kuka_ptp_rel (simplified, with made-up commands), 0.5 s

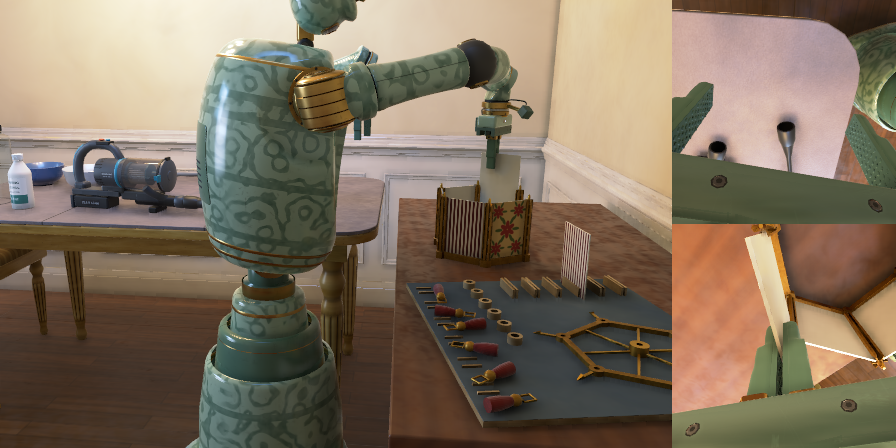R joints 115 0 -108 61 142 -98 137, 567 11 203, 0 0 -100, -77 -64 0, 1. L joints 21 86 8 130 150 -135 62, 341 392 241, 1 0 -100, -50 -87 0, 110. Torso joints 275. Base. Camera -174 -1359 435, 23 94 -25, 97 -24 1

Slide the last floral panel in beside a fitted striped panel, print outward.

R: PTP_REL {A1 -6.32, A2 -0.91, A3 -3.75, A4 -0.28, A5 -6.84, A6 8.59, A7 -2.97}
R: GRIP(0.5)
L: PTP_REL {A1 -0.02, A2 0.06, A3 0.13, A4 0.03, A5 0.13, A6 -0.04, A7 0.06}
